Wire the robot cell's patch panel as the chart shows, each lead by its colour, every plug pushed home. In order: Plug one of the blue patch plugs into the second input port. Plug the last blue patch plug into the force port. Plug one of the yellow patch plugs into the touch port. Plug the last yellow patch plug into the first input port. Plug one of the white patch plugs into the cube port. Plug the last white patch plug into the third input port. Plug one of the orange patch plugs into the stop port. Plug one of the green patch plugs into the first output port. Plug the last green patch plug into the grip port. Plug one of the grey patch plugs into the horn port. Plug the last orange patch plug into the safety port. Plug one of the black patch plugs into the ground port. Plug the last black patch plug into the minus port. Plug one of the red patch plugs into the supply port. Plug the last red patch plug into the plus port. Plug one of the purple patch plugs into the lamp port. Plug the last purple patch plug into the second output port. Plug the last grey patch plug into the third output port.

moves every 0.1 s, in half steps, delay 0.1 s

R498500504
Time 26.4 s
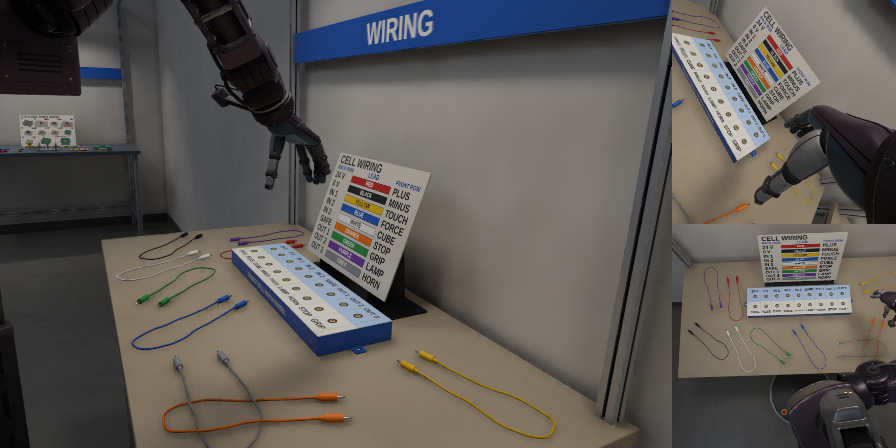C514 R484531451500600500563500578081t513490603i518589604m503590605r489590602l476588586e443441392

Rm500499500
Ri498500500m500484499r500491501l500498501
Ri496500500m500463488r500464495l502480506
Ri496500500m501452468r502446473l505455497
Ri497500500m502464463r502456456l506448473
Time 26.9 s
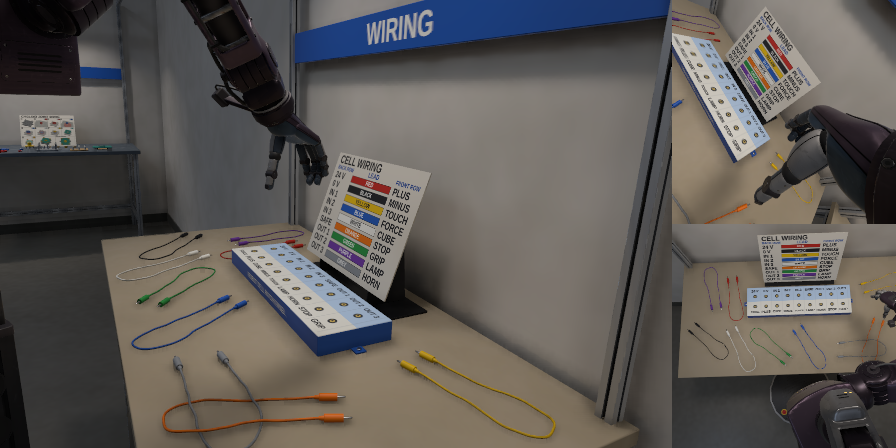C514 R484531451500600500563500578069t513490603i514589604m504553593r489554597l478567591e443441392

Rm502483472l504466460
Rm501496488
Rm500499494l500500487
Rm500500496r500500498l501500498
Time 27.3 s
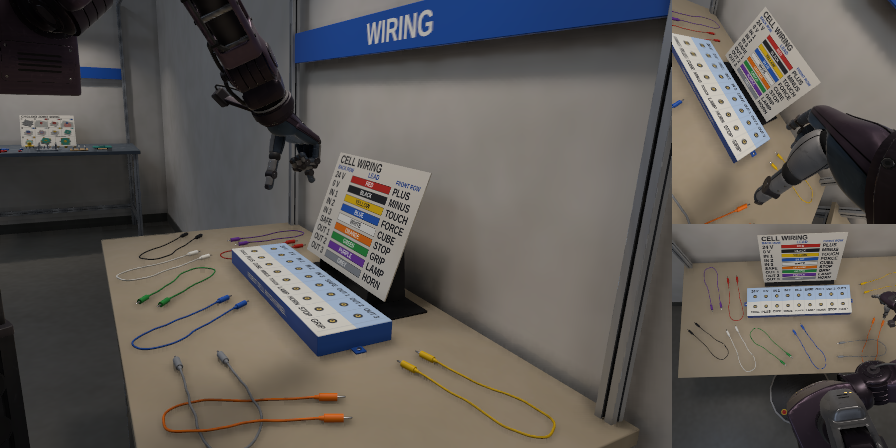C514 R484531451500600500563500578061t513489603i513589604m505537565r491533559l482532552e443441392

Rr500500498l500500498 B502502498
B506508494
Rr500500498 B511517488
B517526482
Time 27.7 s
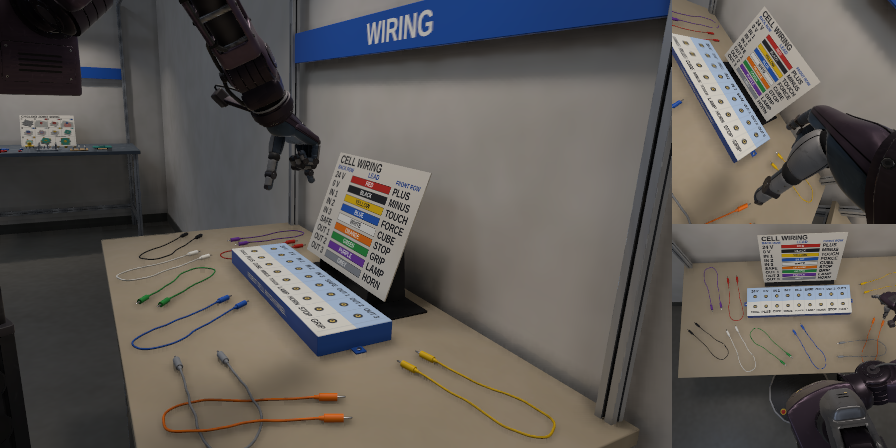C514 R483531451500600501564500577061t513489603i513589604m505537563r491533557l482532551e441441394

R495498511 B524533477
Rr500500499 B530541472
B534546467
B537551463
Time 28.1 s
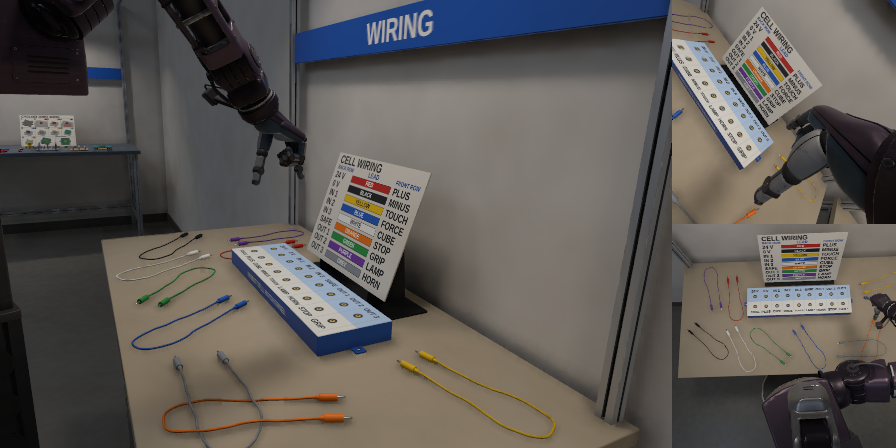C514 R476531462500600500570500572061t513489603i513589604m505537563r491533556l482532550e430441407

B540555460
B541557459
B543558458
B543559458
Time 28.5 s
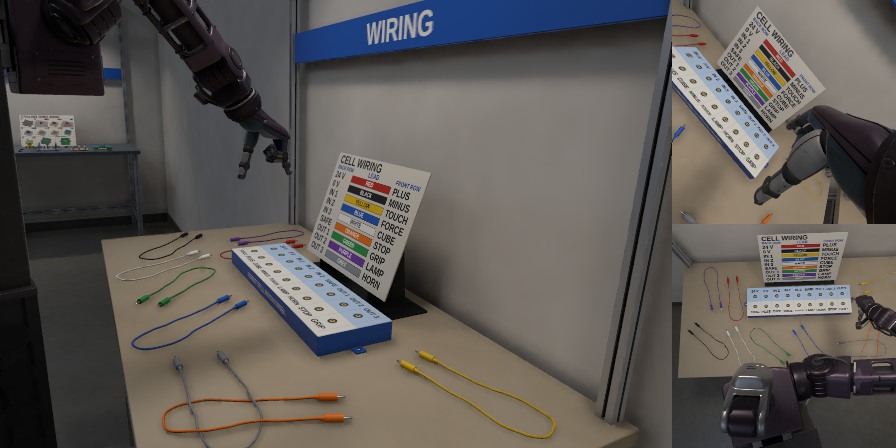C514 R468531475500600500578500563061t513489603i513589604m505537563r491533556l482532550e416441426

B542557459
B539554462
B537550464
B532545468
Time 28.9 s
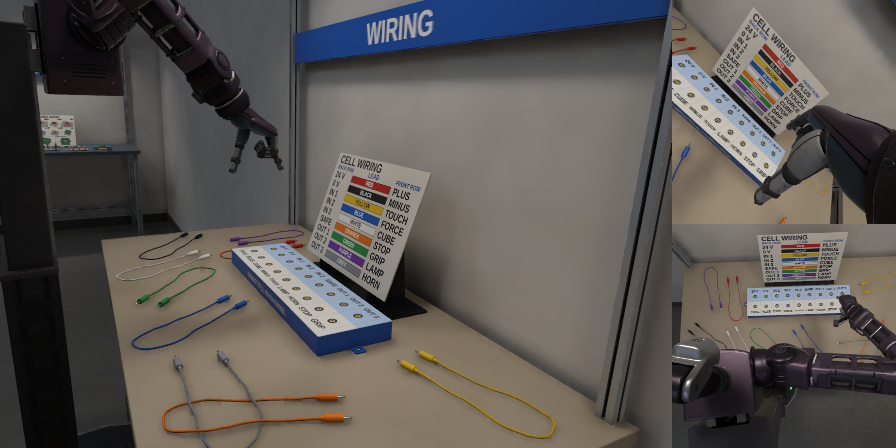C514 R463531490500600500584500554061t513489603i513589604m505537563r491533556l482532550e405441447

B528539472
B522532478
B518524483
B512516488
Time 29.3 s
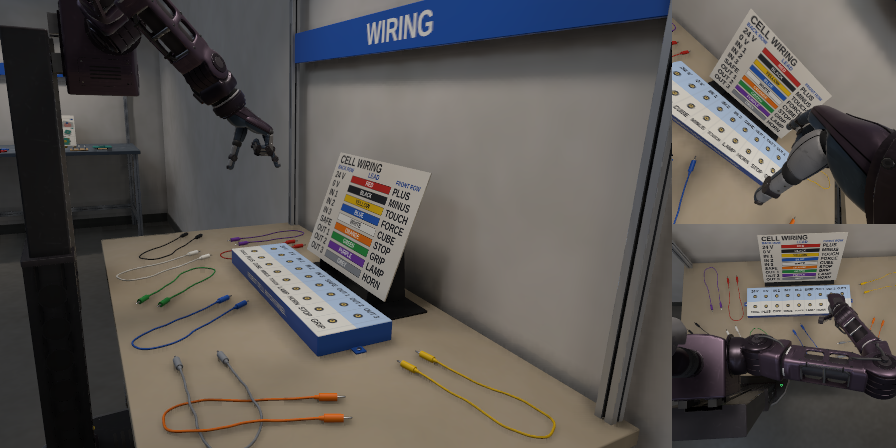C514 R460531499500600500588500548061t513489603i513589604m505537563r491533556l482532550e400441460

B505507494
hold
hold
hold
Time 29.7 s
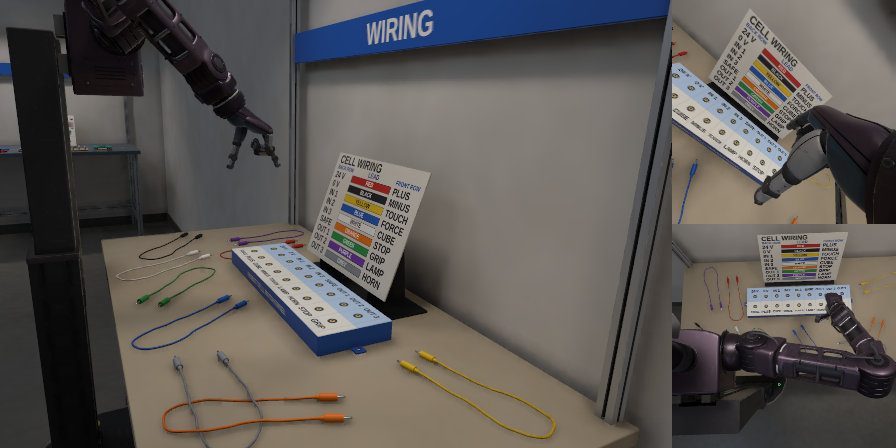C514 R460531499500600500588500547061t513489603i513589604m505537563r491533556l482532550e399441461

hold
hold
hold
hold
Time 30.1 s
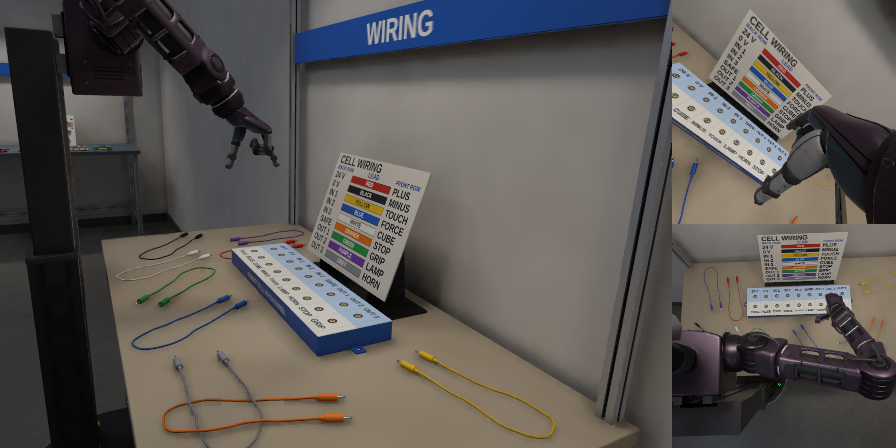C514 R460531500500600500588500547061t513489603i513589604m505537563r491533556l482532550e399441461

hold
R500510504514506507500t500508501i500492501
R499524506530512512500t500511497i500489497
R494540504540522518500t500511495i500486491
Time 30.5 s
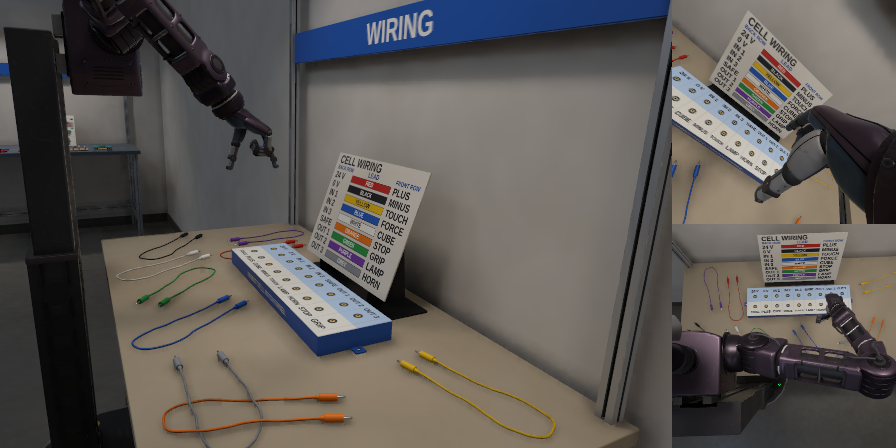C514 R459532500496600509590499544050t513496604i513581605m505537563r491533556l482532550e402440462

R482552496545530518500t500512488i500488486
R467562490542536514500t500512489i500490490
R456568490537538511500t501512492i501490495
R451574505535540511500t501511496i501490499e497570487
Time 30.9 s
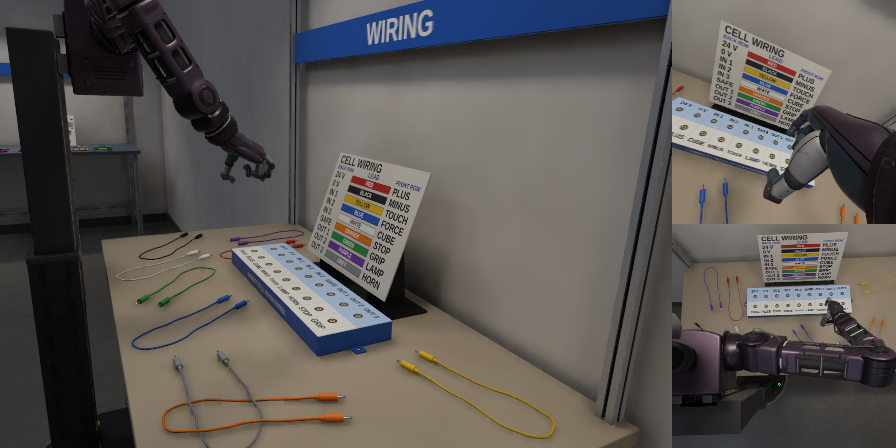C514 R454543499492593537597499524028t513511592i513566592m505537563r491533556l482532550e404448461

R452582521532540511500i501495500e525568499
R464588547530538511500t500504499i500495500
R475590559526538511500t500501500i500496500
R480594550522542509500
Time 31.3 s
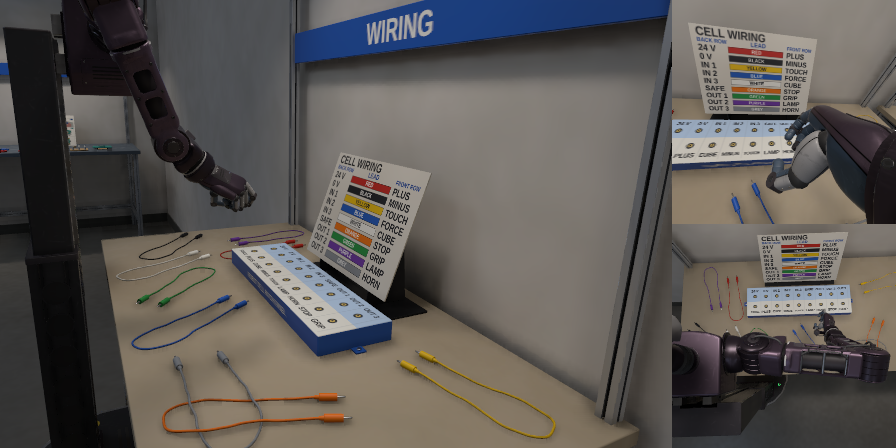C514 R447559506498582557600504499017t514518590i514559592m505537562r491533556l482532550e412462463

R477594529514548507500t500501500
R472600506507550504500t500504500e554608549
R472608493497548501500t500503499i500497499r500501499l500500499
R476618490491542500500t500503500i500500501l501500500
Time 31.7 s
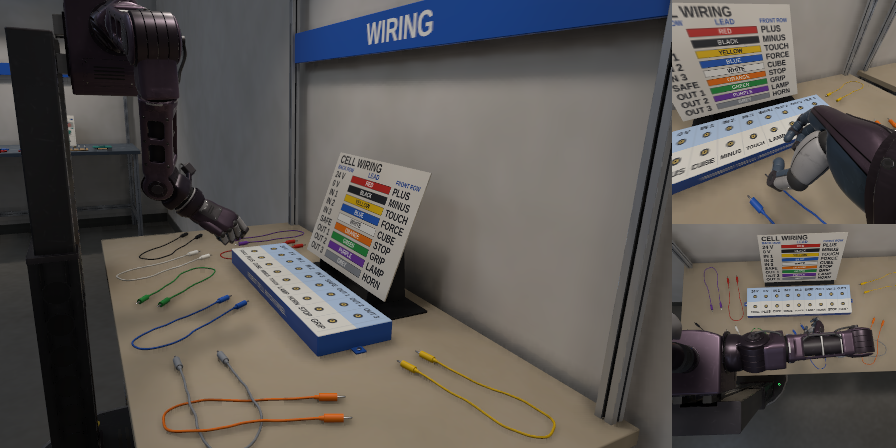C514 R443578509514578561595508469013t514521590i514556591m505537562r491533556l482532550e423481472

R483618494485534499500t500502499i500497499l501500500
R489610499483524498500t501500500i500501500
R493594501483516498500
R496574503485510499500
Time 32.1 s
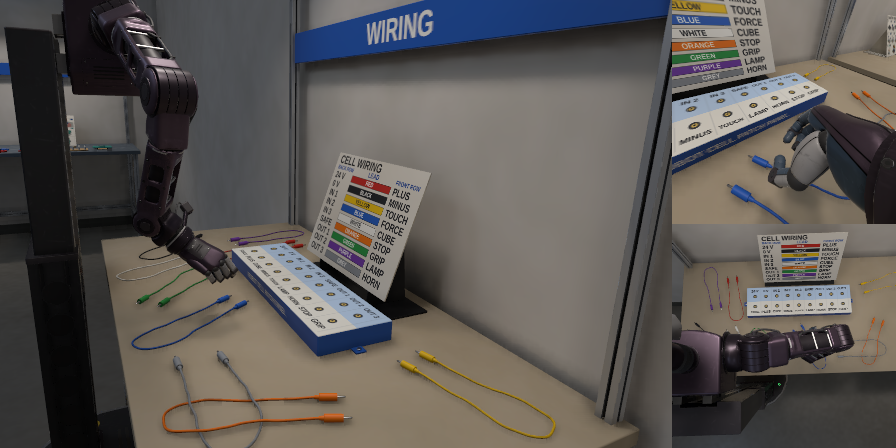C514 R441599507524583550588503453012t515522590i514556591m505537562r491534555l482532550e424501483

R496556503487508500500
R499532502
hold
hold
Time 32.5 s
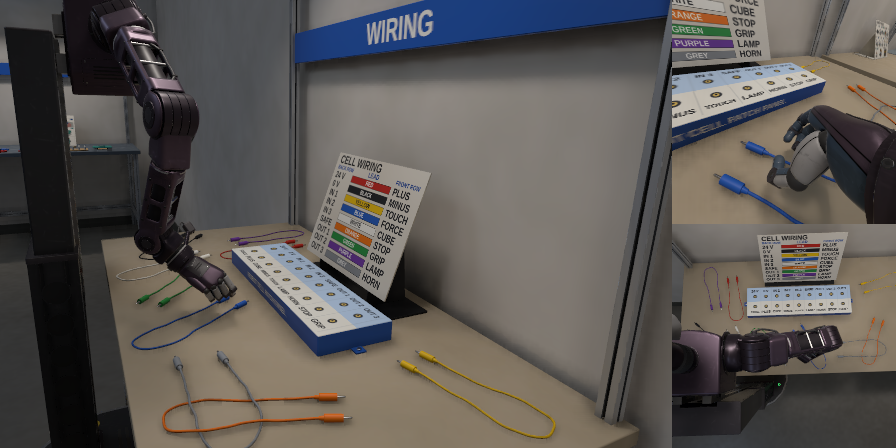C514 R441607507526586545586500450012t515522590i514556591m505537562r491534555l482533550e422508487

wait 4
R498498504
hold
hold
R501500503
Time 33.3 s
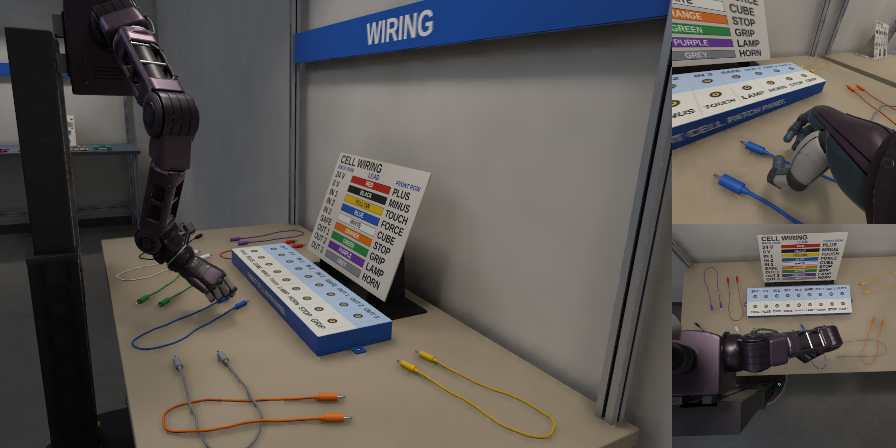C514 R441607508526586545586500450012t515522590i514556591m505537562r491534555l482533550e423508487

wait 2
R513514515500502500500
R527530527500504500500
R533540536500506500500
R530540530
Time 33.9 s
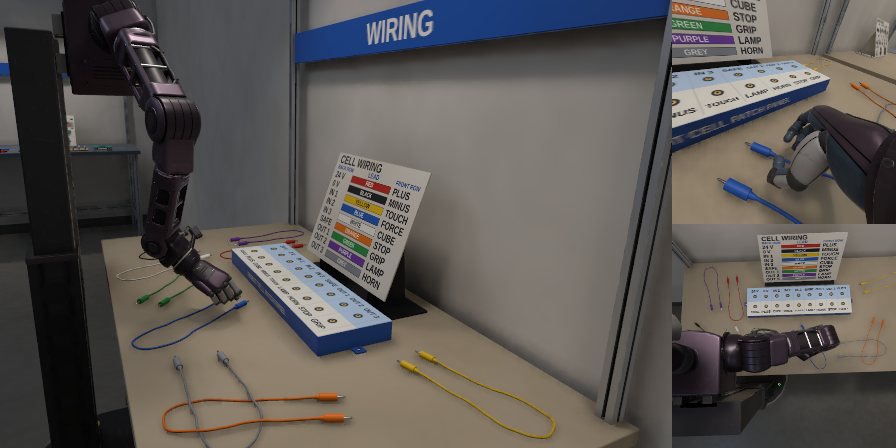C514 R444611511527586544585500448012t515522590i514556591m505537562r491534555l482533550e423512492

R522536524
R513534515498502499500
R506528510
R501520507
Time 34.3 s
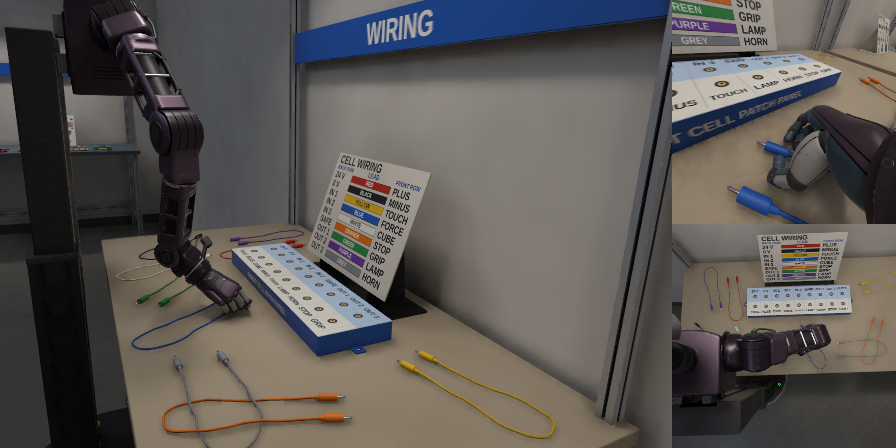C514 R448618515528586544585500447012t515522590i514556591m505537562r491534555l482533550e421517498

R502510505
R500508504t499500501
Ri499501501
Rt498500502i499501502
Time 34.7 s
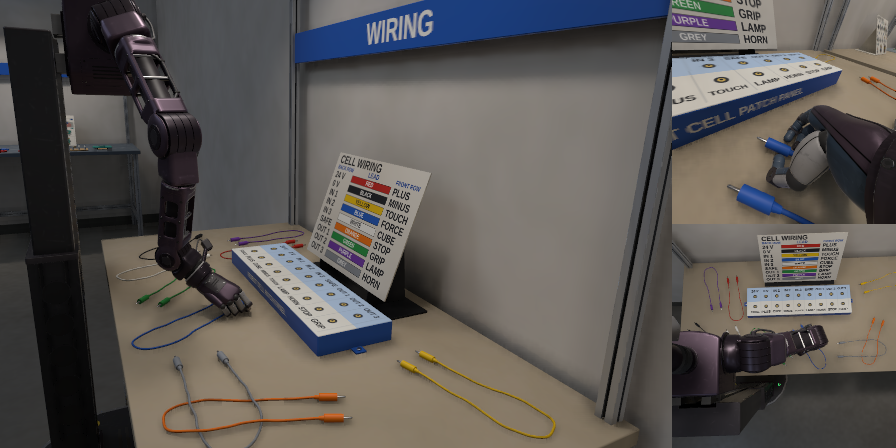C514 R448618515528586543584499447012t516522589i515556590m505537562r491534555l482533550e421518498

hold
Rt499504501i500497501
Ri500496501
hold
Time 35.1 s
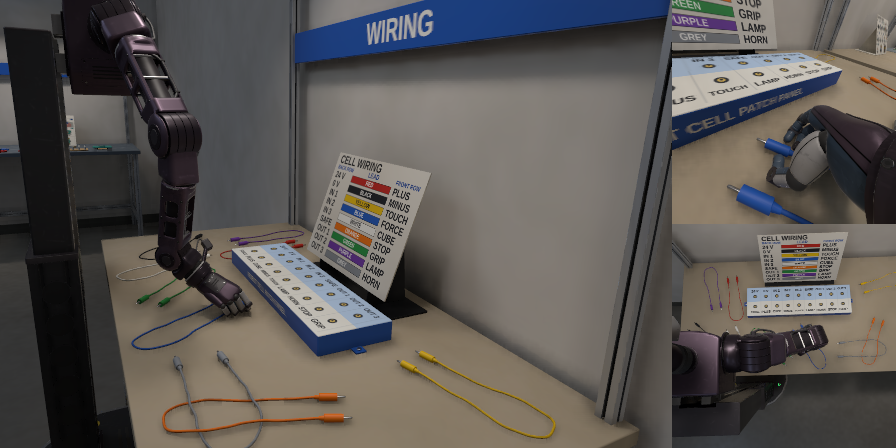C514 R448618515528586543584499447010t516523590i515555591m505537562r491534555l482533550e421518498

Rt498504501i500496501
Ri500496501
Rt498498501i500496501
Ri500496501
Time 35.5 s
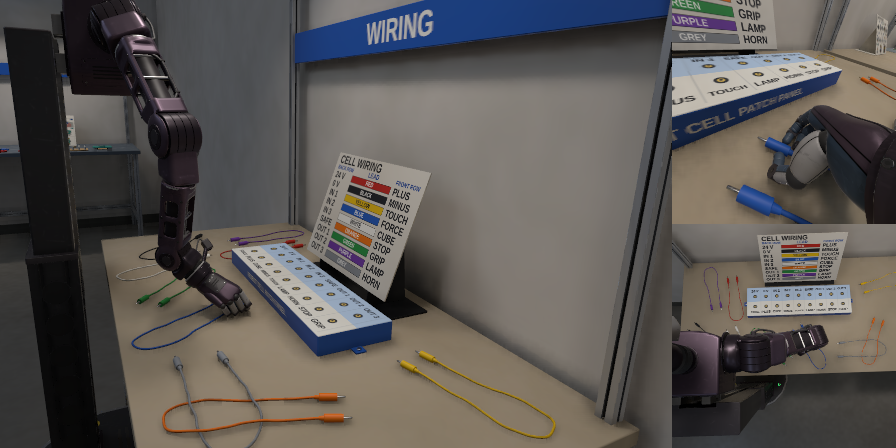C514 R448618515528586543584499446006t516525590i515551591m505537562r491534555l482533550e421518498

Ri500496501
R499498506i500496501
R496484507i500496501
R497464505t499499500i501495500
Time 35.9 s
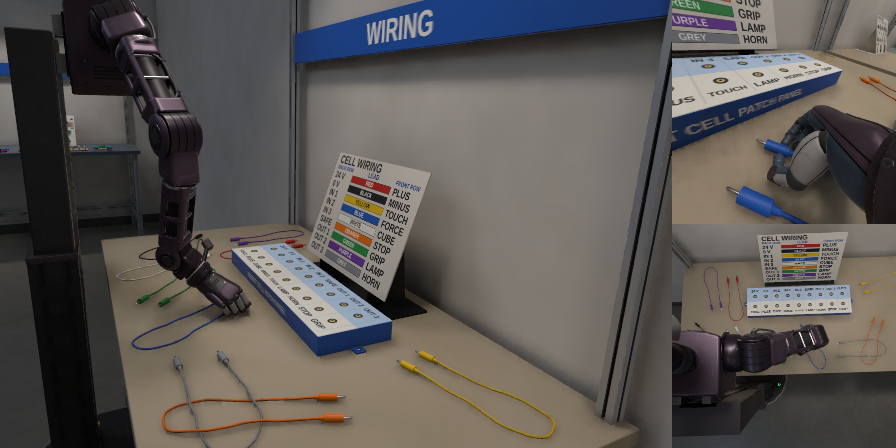C514 R448618515528586543584500447007t515523591i515547592m505537562r491534555l482533550e421517497

R499446502i501495499e528456471
R499444502t500502499i500499499
R499452502t500509497i501493496m500500499r500500499l500500499
R499470502t502516493i503488490m500500497r500500497l500500498
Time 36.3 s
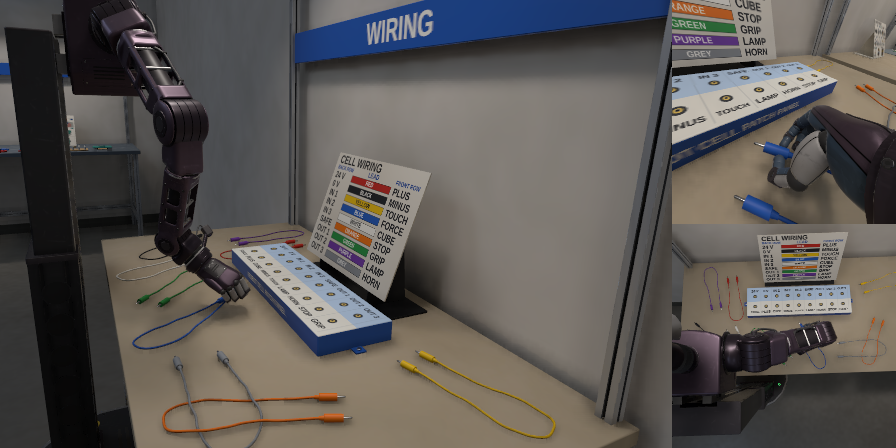C514 R448608515528586543584500446005t515524590i516545592m505537562r491534555l482533550e426509492

Rt502519490i504483487
Rm500500497l501500498
Rt502518490i504482487m500500497r500500498l501501498
Rr500500498
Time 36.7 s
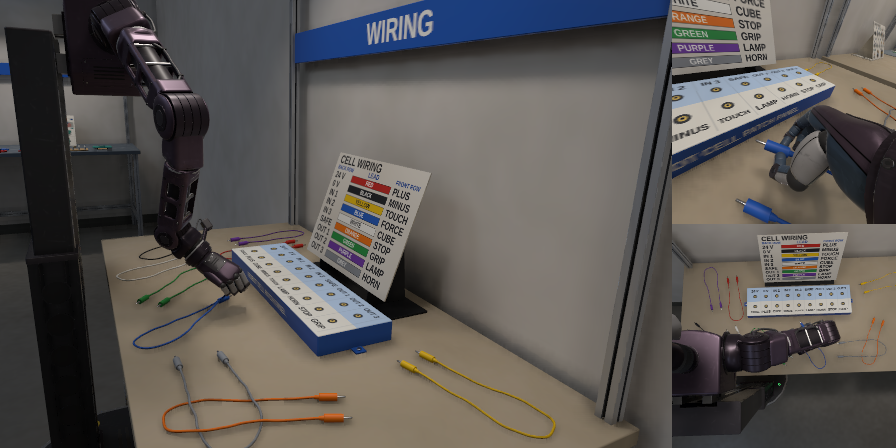C514 R448606515528586543584500447002t515526590i516545591m505537558r492534552l483533547e426508491

Rm500500497r500500498l500500498
R499496502502502501500
R503480499511512510500m500500497r500500498l500500498
R504462496520526519500
R507452495526536524500
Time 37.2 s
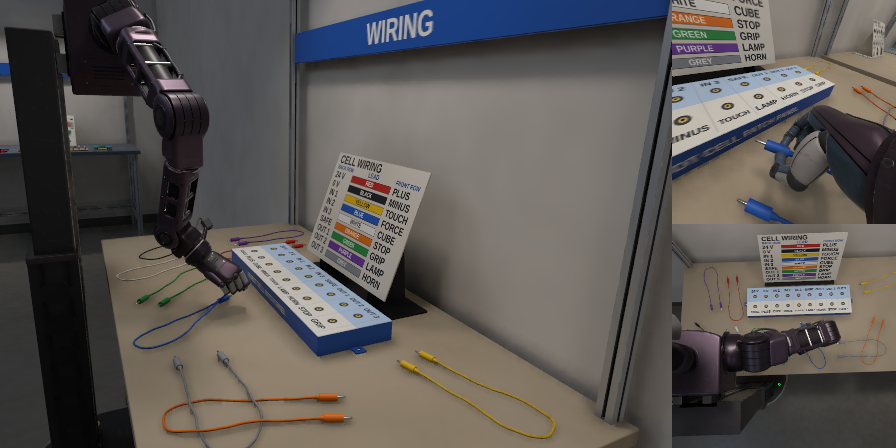C514 R448604515527585545582505443002t515526590i516545592m506537555r492534550l482533545e427504488

R507452499528540525500m500501498r500501498l500501499
R506458505529542523500
R507464508529542523500
R509470513531544524500
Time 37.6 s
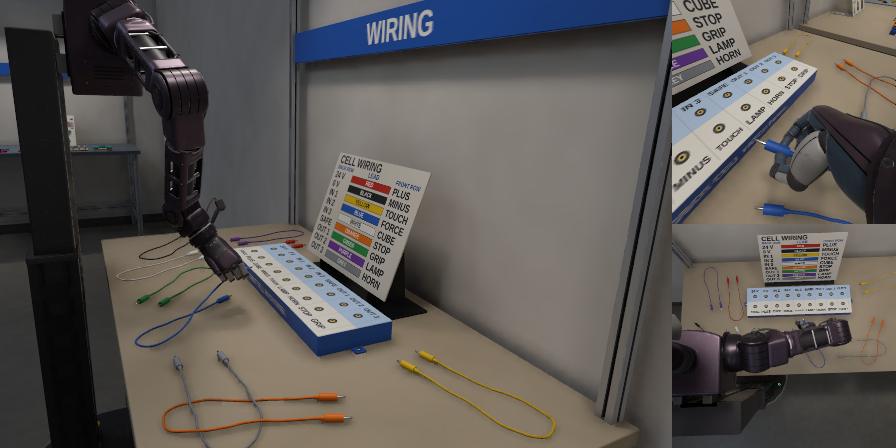C514 R449596515527580553562528426003t515526590i516545592m506538553r492535548l482534544e428495482

R511476514531544524500
R511480519531544522500
R512486521530542521500
R512490526530542521500
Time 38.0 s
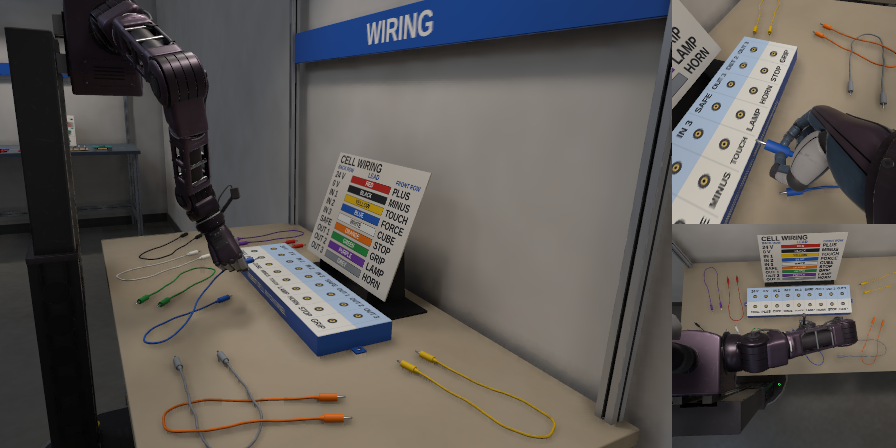C514 R451591518532573561533551421003t515526590i516545592m506538552r492535548l482534544e429490480

R513494529530544521500
R512496530531544522500
R514498531531544522500
R515500532532542520500
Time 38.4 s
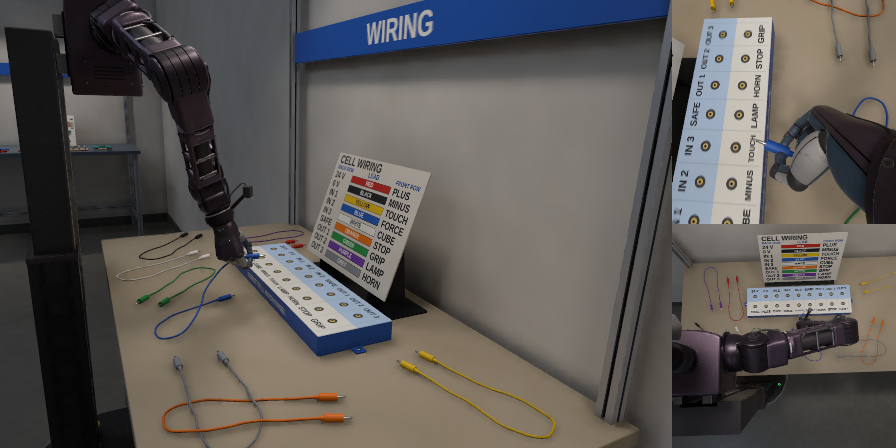C514 R454590523540565564502569428003t515526590i516545592m506538552r492535548l482534544e430489480

R516500535535542519500
R516498535535540519500
R515496537535540519500
R517496537535540519500
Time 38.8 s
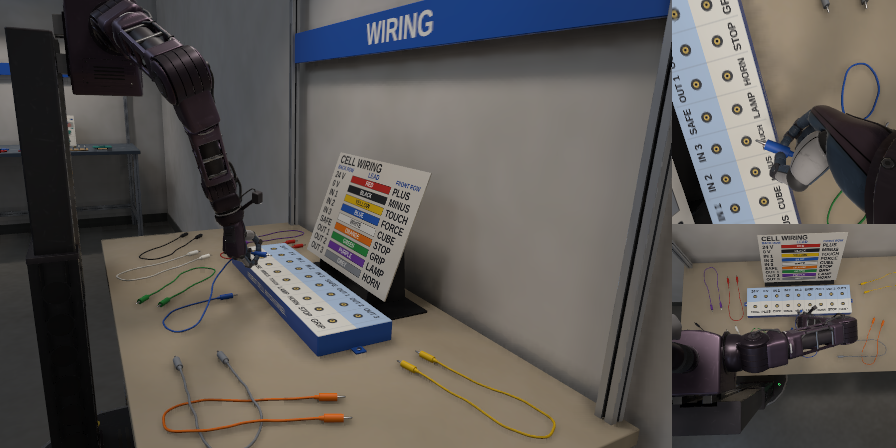C514 R458590529550557566475582448003t515526590i516545592m506538552r492535548l482534544e431489481

R519496538535540519500
R522494537535540519500
R524494537535540519500t502519489i504481486r500501499l500501499
R526494537534540521500
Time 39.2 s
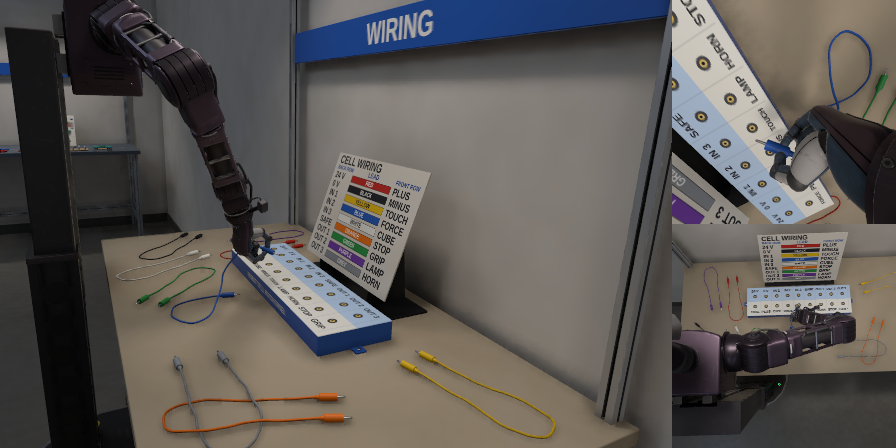C514 R462588536560549563454586478003t515526590i516545592m506538552r492535548l482534544e431491483

R527496536534540521500
R529498537533540523500
R528500534533540523500
R529500532536540522500
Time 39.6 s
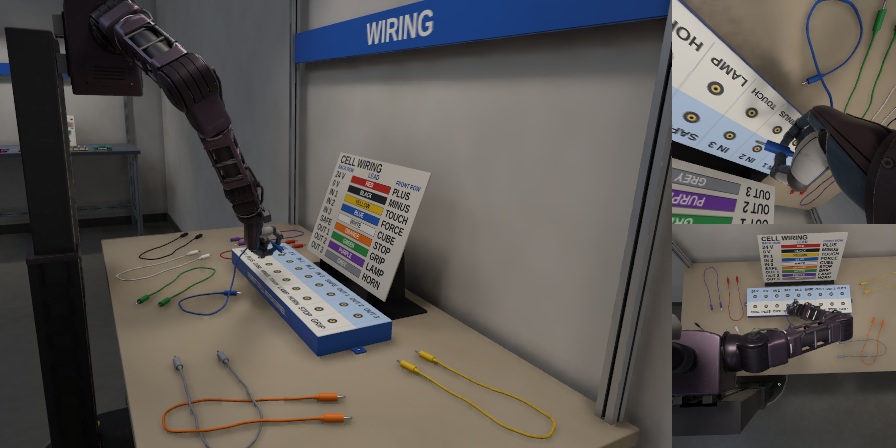C514 R468588542570545556440579511003t514526591i516545592m506538552r492536547l482535543e434493486

R526502528537538520500
R524504528538538519500
R524504528536540518500
R523506525537540516500
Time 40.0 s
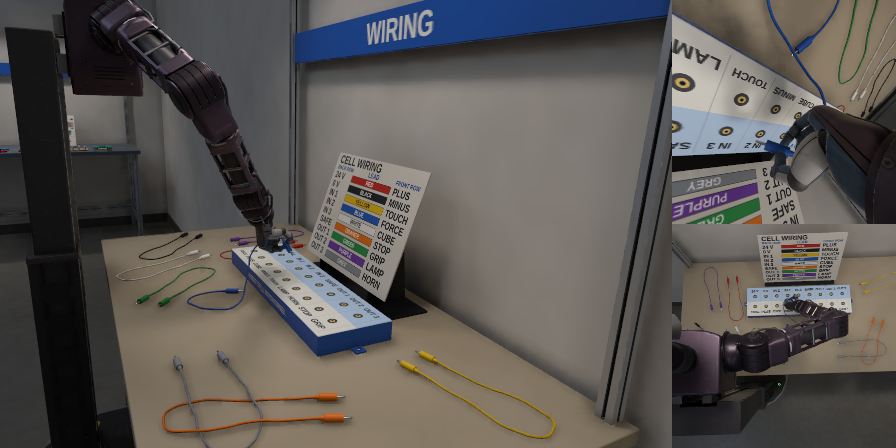C514 R473588547577542548437564545003t514526591i516545592m506538552r492536547l482535543e434498490

R522506524537540516500
R518508522538540514500
R516508521537540516500
R514510522539540517500
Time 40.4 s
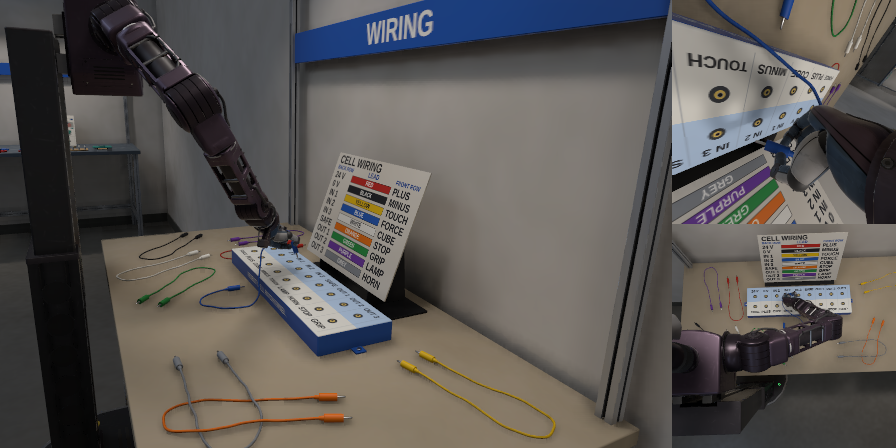C514 R478590551584541537447543573003t514526591i516545592m506538552r492536547l482535543e431505493

R513508520539540517500
R509510518539538517500
R506510514536536518500
R505510512531528518500
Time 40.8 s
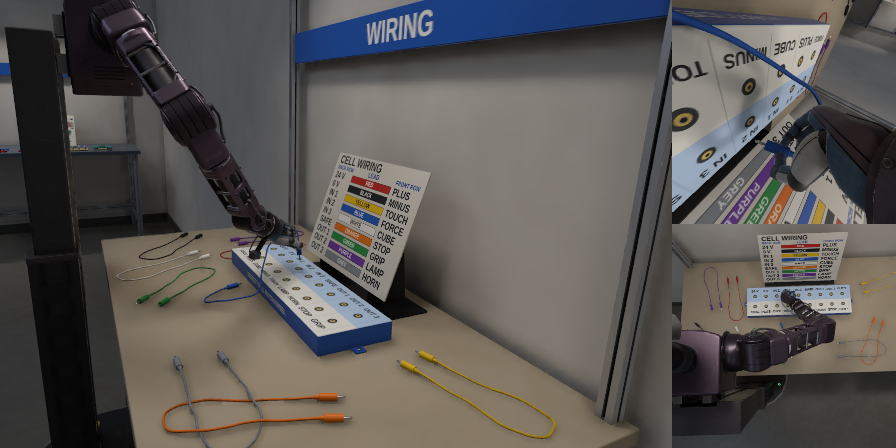C514 R480592554587543525465516592003t514526591i516545592m506538552r492536547l482535543e427512496

R505508509524522514500
R502504505514512507500
R498502504507506504500
hold
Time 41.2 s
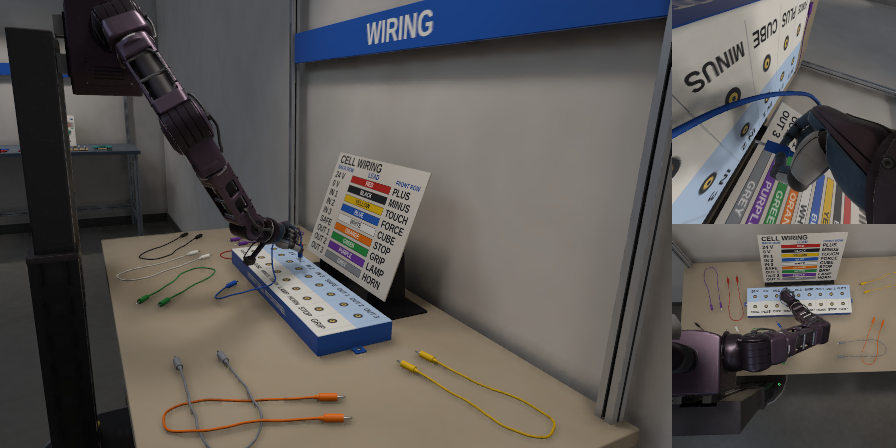C514 R481593555586547521477500597003t514526591i516545592m506538552r492536547l482535543e426514499

hold
hold
hold
hold
